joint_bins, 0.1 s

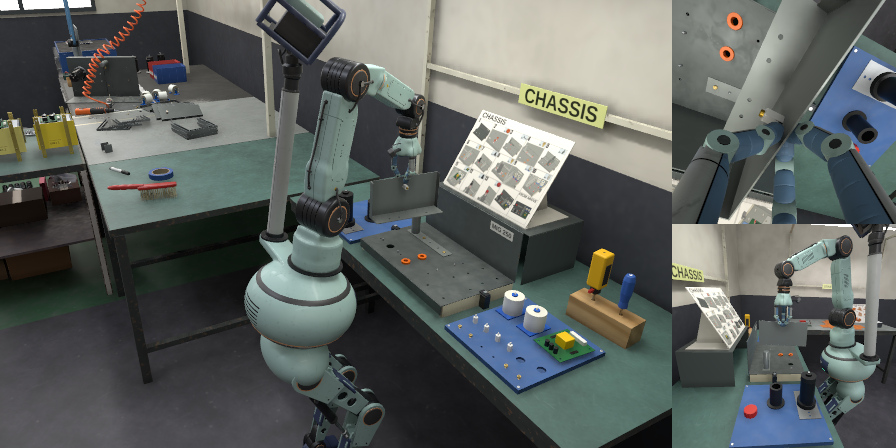R joints -22 -4 113 -3 62 -61, 334 136 268, -1 1 -100, 10 100 1, 0, tips 0 -8 145, 4 3 146, -5 3 145. Torso joints 251. Base. Camera -631 -1295 961, 40 80 -45, 90 -44 0

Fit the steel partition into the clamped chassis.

141 128 132 130 123 111 105 128 128 128 128 128 128 128 128 128 128 128 128 128
